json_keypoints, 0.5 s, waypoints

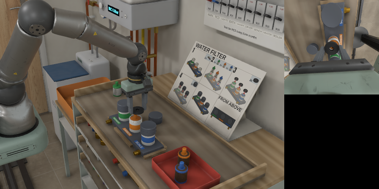R 453 -218 128, 1 -1 -100, -100 0 -1, 48. Camera -64 -1145 752, 44 76 -47, 86 -50 0
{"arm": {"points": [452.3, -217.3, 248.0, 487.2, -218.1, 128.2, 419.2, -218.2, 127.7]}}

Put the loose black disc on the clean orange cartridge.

{"arm": {"points": [445.2, -215.6, 248.0, 474.2, -215.5, 128.0, 416.2, -216.3, 128.0]}}
